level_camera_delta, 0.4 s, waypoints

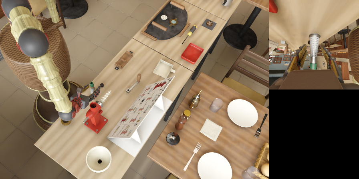R -187 1267 710, 34 50 79, -93 9 35, 60. Base. Camera 1328, 5 87 49, 100 -5 0

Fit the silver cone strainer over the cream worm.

R501501501500500500460 B500500500
